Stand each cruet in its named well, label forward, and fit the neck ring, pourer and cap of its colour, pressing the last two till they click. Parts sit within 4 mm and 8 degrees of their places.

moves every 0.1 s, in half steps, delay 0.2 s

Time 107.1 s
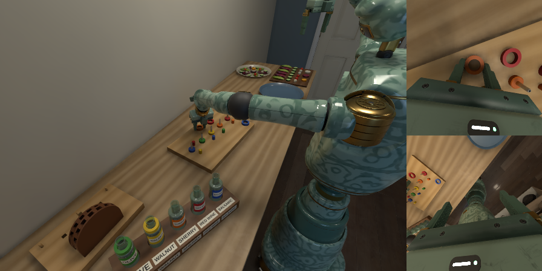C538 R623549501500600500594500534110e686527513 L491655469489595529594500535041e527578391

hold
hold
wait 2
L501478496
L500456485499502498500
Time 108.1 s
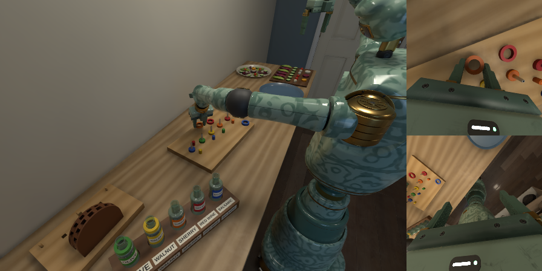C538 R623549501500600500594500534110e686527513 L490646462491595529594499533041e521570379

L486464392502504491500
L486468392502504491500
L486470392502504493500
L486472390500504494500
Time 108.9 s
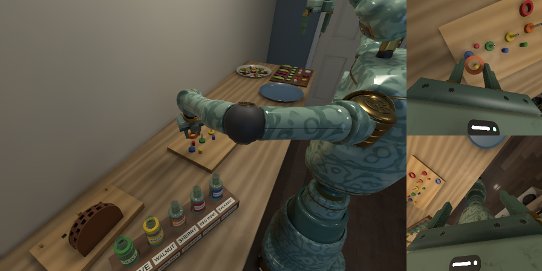C538 R623549501500600500594500534110e686527513 L484631420500594533595490528041e518562340

L485476388500504494500
L485476388500504494500
L483476388500504494500
L483476388500504494500
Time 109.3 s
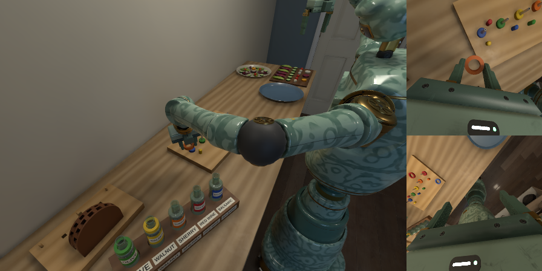C538 R623549501500600500594500534110e686527513 L481626397506594534596485525041e523561323

L485476388500504492500
L485478388500504492500
L485478388500504494500
L485480386500504494500
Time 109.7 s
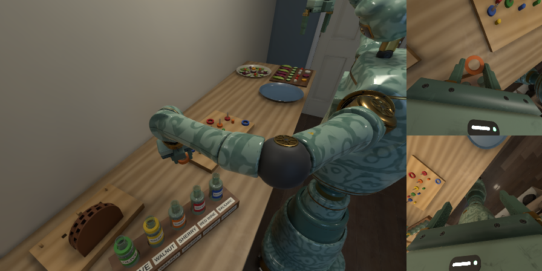C538 R623549501500600500594500534110e686527513 L478620374511593535596480522041e530563311

L485484388500504494500
L487488394498504494500
L489494410498504494500
L492502427
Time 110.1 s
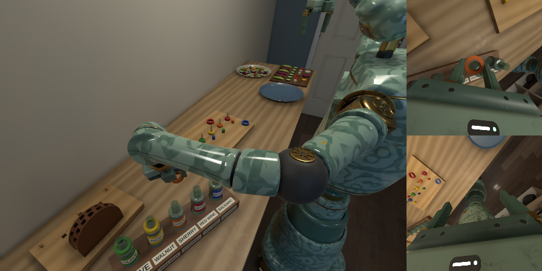C538 R623549501500600500594500534110e686527513 L474616350517592536595475519040e533564305

L495512458
L497518482
L499518496
L499516498
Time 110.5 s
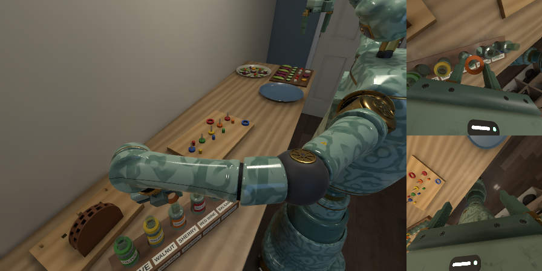C538 R623549500500600500594500534110e686527513 L472617335520591536595473517040e533565305

L502510499
L500504500
hold
hold
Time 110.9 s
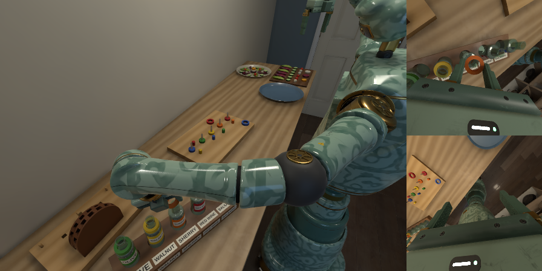C538 R623549501500600500594500534110e686527513 L472620335519591536595473517040e533565305

hold
hold
L502506501501500498500
L504512501
L502512501
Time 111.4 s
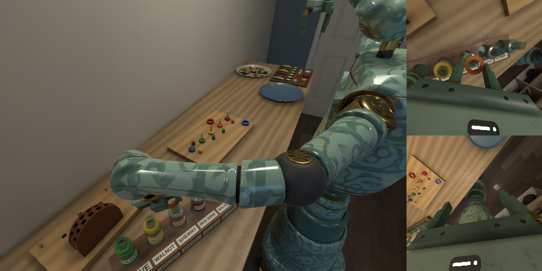C538 R623549501500600500594500534110e686527513 L472621335520591536595472517040e533566306

L502506501
L504504501
L508502500501500502500
L508504500498500515500
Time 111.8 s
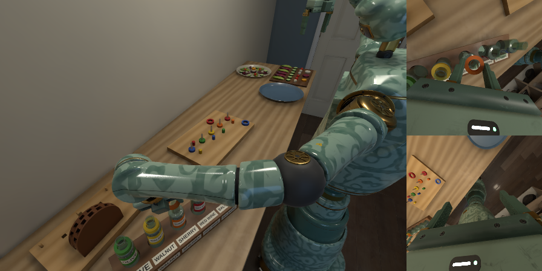C538 R623549501500600500594500534110e686527513 L473623335520591536594472517040e533566306

L504504501495500528500
L502504501493500535500
L500502500493500535500
L500500500496500522500
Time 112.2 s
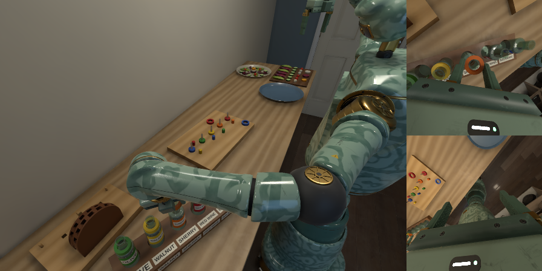C538 R623549500500600500594500534110e686527513 L474624335504594533598489518040e541570297

hold
hold
hold
L500510500
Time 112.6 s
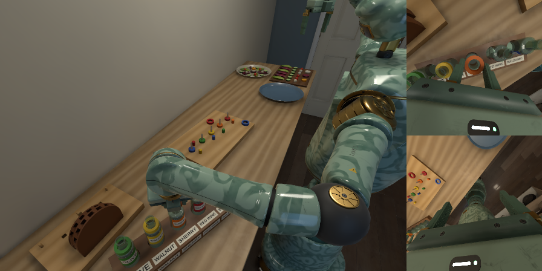C538 R623549501500600500594500534110e686527513 L474624335495595531598500518040e545572293

L500520500
L500524500
L500524500501500502500
L502520499
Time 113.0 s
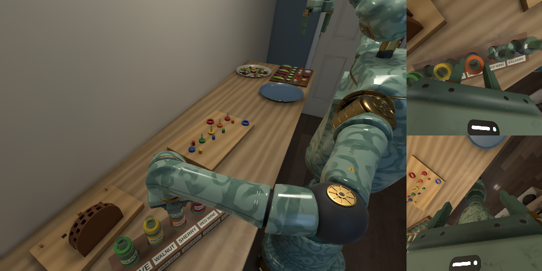C538 R623549501500600500594500534110e686527513 L474627335495595531598499518040e545572293

L501516498
L500510500
L500504500500500500515
hold
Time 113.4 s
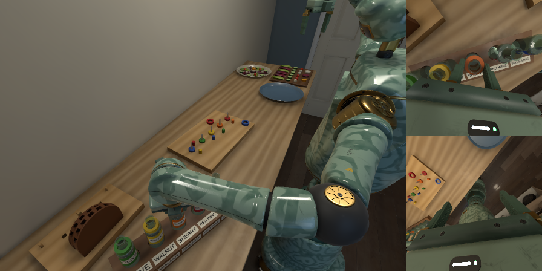C538 R623549501500600500594500534110e686527513 L474631335495595531598500518040e545573293

L500500500
hold
L502496499
L502476499
L502454506
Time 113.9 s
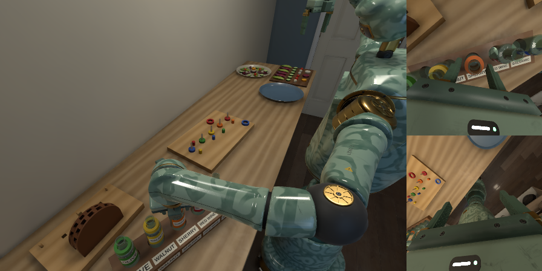C538 R623549501500600500594500534110e686527513 L473632335495595531598500518055e544573294

L500444537500500500503
L499450573
L499472608
L501494631
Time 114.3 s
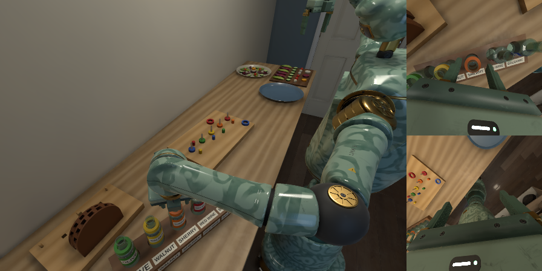C538 R623549500500600500594500534110e686527513 L474624338494595531598500518057e544572294

Re502500499 L501506639e448466560
L501510639502500499500
L503512638
L506514640
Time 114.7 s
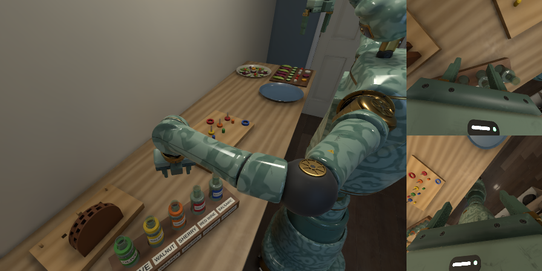C538 R623549501500600500594500534110e687527513 L474621364495595530598500518058e535566304

L508514639
L512514640
L519516636e466490601
L525516636
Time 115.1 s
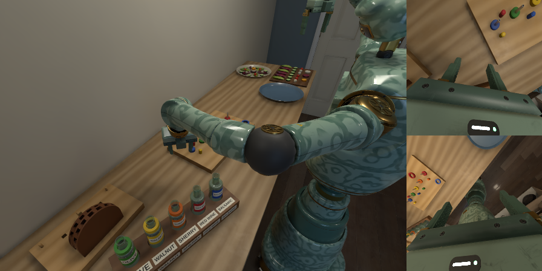C538 R623549501500600500594500534110e687527513 L475624394495595530598499518058e524561322

L531514635
L538516635
L543514631
L549514632
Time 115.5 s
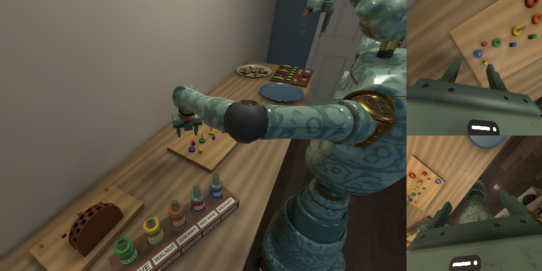C538 R623549501500600500594500534110e687527513 L481628426495595530598500518058e517561350

L554516628500500500500
L558518627
L560520625
L556522617
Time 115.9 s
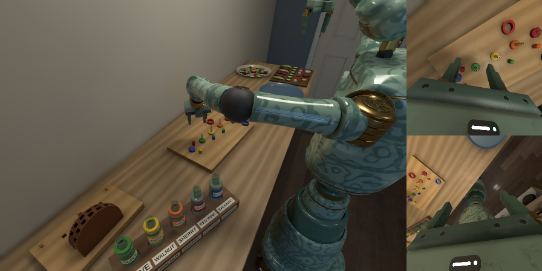C538 R623549501500600500594500534110e687527513 L490631450495595530598500518058e518563368

L549522601
L538524579
L523522552
L512518528
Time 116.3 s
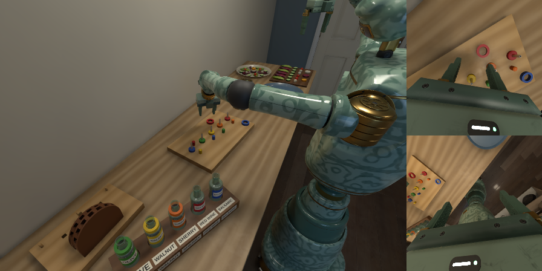C538 R623549501500600500594500534110e687527513 L503636475495595529598499518058e526568391

L505512511
L501506502
hold
hold
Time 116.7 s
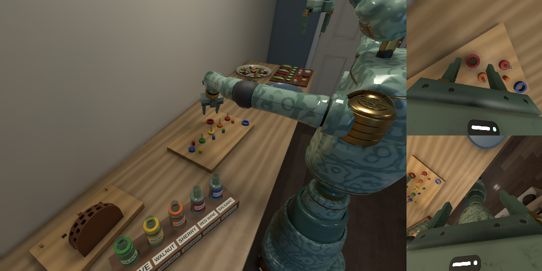C538 R623549501500600500594500534110e687527513 L506640483495595530598500518058e531572399

hold
L499518498
L499536498500500500497
L500552500
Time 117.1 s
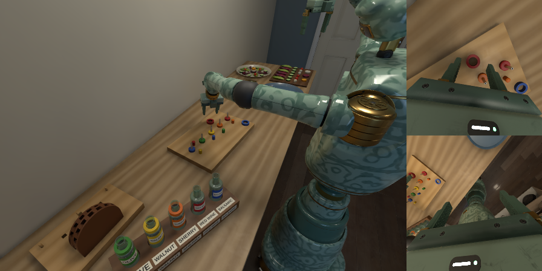C538 R623549501500600500594500534110e687527513 L506642483495595530598500518058e531573399

L500556500
L502544499
L502528499
L499512498
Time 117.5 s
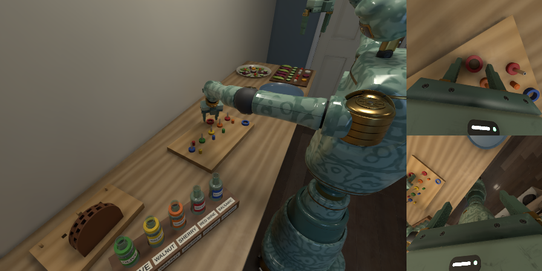C538 R623549501500600500594500534110e687527513 L506653483495595530598499518055e534580401

L499504498
hold
L500500500500500500460
L502500499500500500460
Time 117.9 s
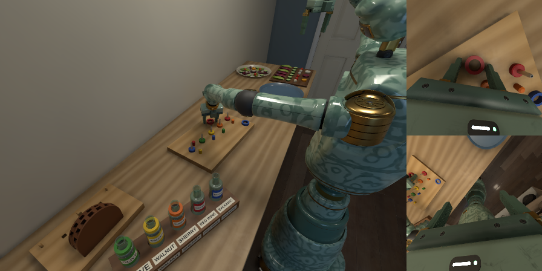C538 R623549501500600500594500534110e687527513 L506655483495595530598500518055e534582401

L502500499500500500460
hold
hold
hold
L501478496500502500500
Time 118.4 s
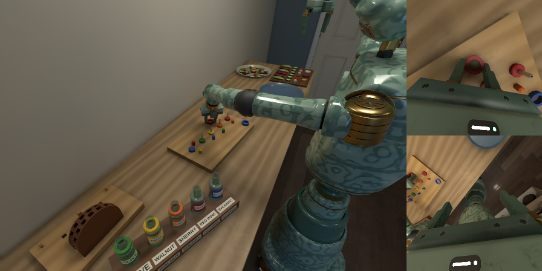C538 R623549501500600500594500534110e687527513 L506655483495595530598500518040e534582401

L499454488499504498500
L495436460501508496500
L493434429502512493500
L488442406502514491500
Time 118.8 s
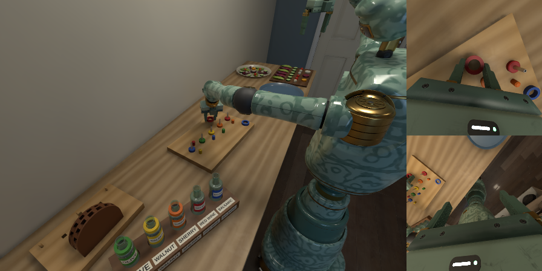C538 R623549501500600500594500534110e687527513 L506649481496595530599499516040e532578399

L488456396500514492500
L486466392500512492500
L488470391500512492500e475472397
L487472387500512492500
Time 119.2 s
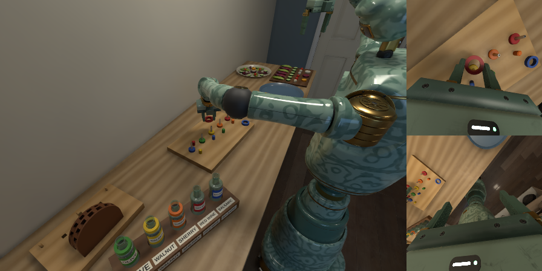C538 R623549501500600500594500534110e687527513 L503638461503595531600494506040e521569379

L485474388498512494500
L485476388498512494500
L485476388498512492500
L485474388500512492500
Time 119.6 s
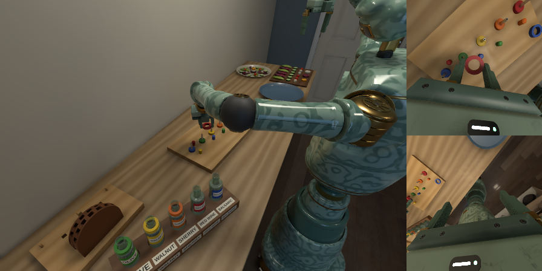C538 R623549501500600500594500534110e687527513 L500632438510595531599490498040e517564356

L487474387498512494500
L487476387498512494500
L485476388498512492500
L485474386498512492500
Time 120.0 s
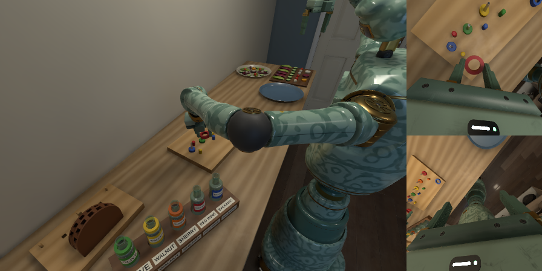C538 R623549501500600500594500534110e687527513 L497626411518594530598485488040e520562332

L485474386498512494500
L485476386498512494500
L485476388496512493500
L485476386496512493500
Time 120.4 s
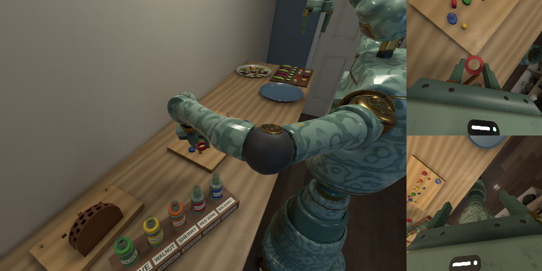C538 R623549501500600500594500534110e687527513 L494621390524593528596481481040e525562320

L487476385496514495500e527496461
L487480385496514495500
L486486392496512493500
L489496408496510495500
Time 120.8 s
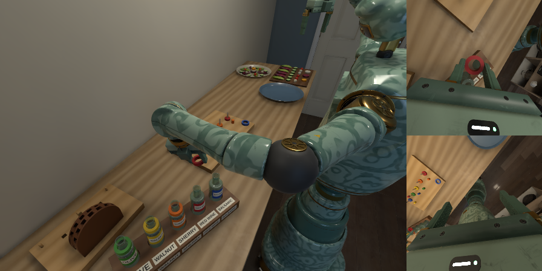C538 R623549501500600500594500534110e687527513 L490616364531592524593476472040e532562308

L491508430497508497500
L495516458
L497520482
L499518496
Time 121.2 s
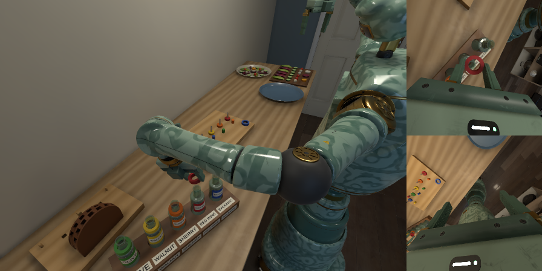C538 R623549501500600500594500534110e687527513 L488616349535591521590473467040e534563305

L500514500
L500510500
hold
hold
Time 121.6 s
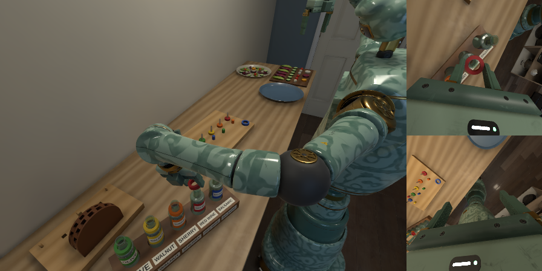C538 R623549501500600500594500534110e687527513 L488620348535591521590472467040e534564305

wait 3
L502506499
L501512498501500498500
L501512498
L502510499
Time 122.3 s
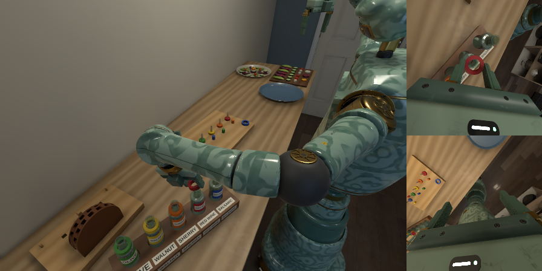C538 R623549501500600500594500534110e687527513 L488621348535591521590473467040e534565305

L506506498
L508502498501500504500
L508502498504500515500
L504504499509500526500
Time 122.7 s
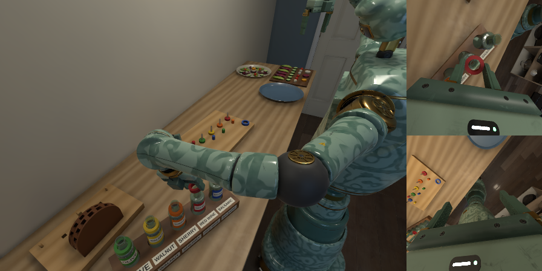C538 R623549501500600500594500534110e687527513 L489623348536591521590472467040e534565305

L502504499514498534500
L500502500513498534500
L500500500508500521500
hold
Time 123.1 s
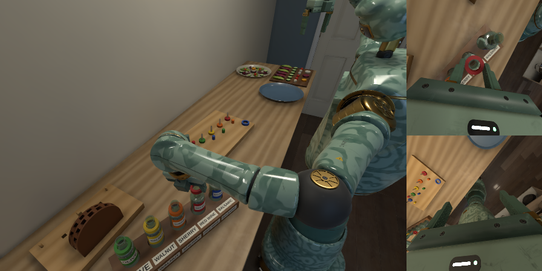C538 R623549501500600500594500534110e687527513 L490624348520594527594490466040e541570296

hold
hold
L502510499
L502520499
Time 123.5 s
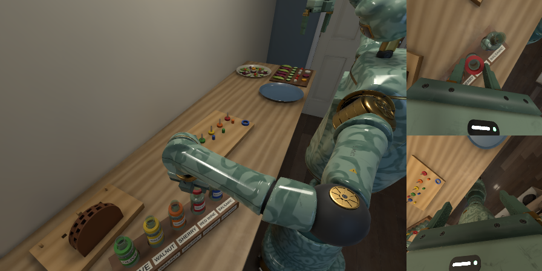C538 R623549501500600500594500534110e687527513 L489624348511595530594499466040e545572293

L500524500
L500526500
L500522500
L502516499
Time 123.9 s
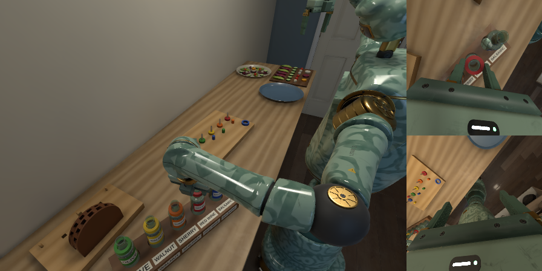C538 R623549501500600500594500534110e687527513 L489628348512595530594499466040e545573293

L501510498
L500504500500500500516
L500500500
hold
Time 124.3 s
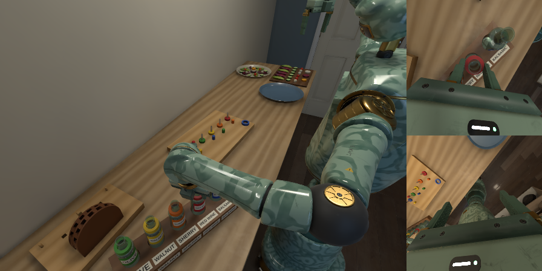C538 R623549501500600500594500534110e687527513 L490632348512595530594499466040e545573293

hold
L500496500
L500478500
L503454503
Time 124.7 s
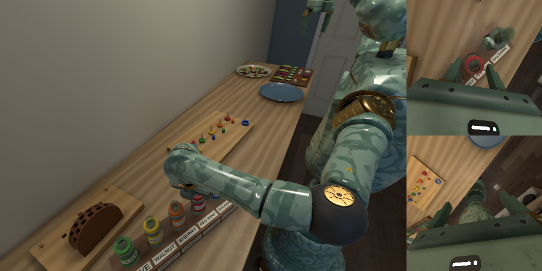C538 R623549501500600500594500534110e687527513 L490632348512595530594499466056e545573293

L510434520498494501500
L520428540498486501500
L531448566498482501500
L541478588498480501500
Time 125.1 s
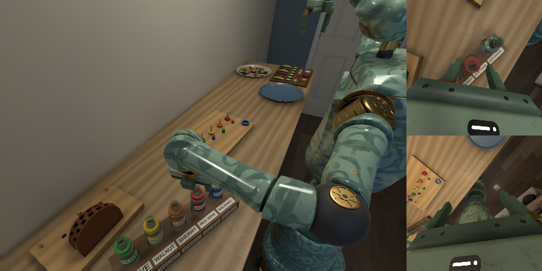C538 R623549500500600500594500534110e687527513 L491621351510595530595499469056e545572293

L548496599498480501500
L551504600498480501500
L551510600499480498500
L549512601499480498500e461474546
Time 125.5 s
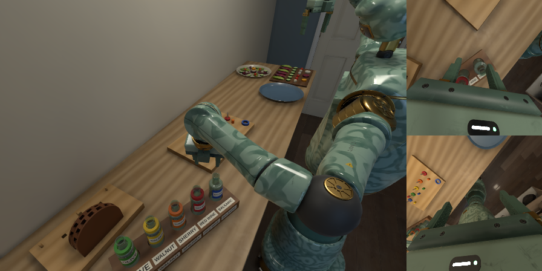C538 R623549501500600500594500534110e687527513 L500617369505596528599500483056e542570295

L549514603499482498500e457468554
L551516602500482500500e455466562
L551518600500482500500
L551518600499482498500
